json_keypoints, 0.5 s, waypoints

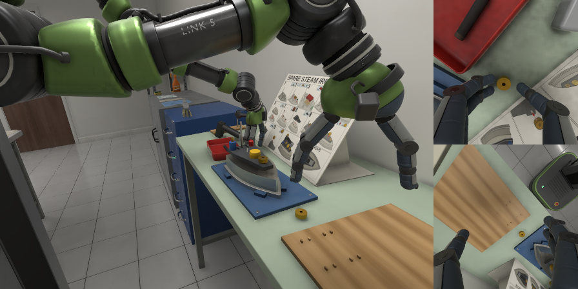R 508 -342 174, 0 0 -100, -76 65 0, 126, tips 0 -73 145, 12 71 147, -12 72 147. L 643 162 28, 0 0 -100, 87 50 0, 36, tips 0 27 145, 12 -26 146, -12 -26 147. Base. Camera 235 -558 344, 31 89 -35, 93 -35 -8
{"right": {"points": [508.3, -342.0, 293.9, 563.6, -389.2, 173.7, 452.4, -294.4, 174.1], "thumb": [0.0, -72.5, 145.3], "index": [11.5, 71.2, 146.9], "middle": [-11.5, 71.6, 146.5]}, "left": {"points": [643.6, 161.6, 147.7, 667.7, 175.8, 27.7, 619.2, 147.9, 27.7], "thumb": [0.0, 27.0, 145.5], "index": [11.5, -25.9, 146.4], "middle": [-11.5, -26.4, 146.5]}, "base": [0.0, 0.0, 0.000]}

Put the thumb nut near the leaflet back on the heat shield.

{"right": {"points": [507.9, -342.1, 294.0, 563.3, -389.1, 173.8, 452.1, -294.4, 174.3], "thumb": [0.0, -73.0, 145.3], "index": [11.5, 71.0, 147.0], "middle": [-11.5, 71.4, 146.6]}, "left": {"points": [644.0, 161.7, 138.5, 668.4, 175.9, 18.5, 619.8, 148.0, 18.5], "thumb": [0.0, 27.5, 144.9], "index": [11.5, -26.1, 146.2], "middle": [-11.5, -26.3, 146.7]}}
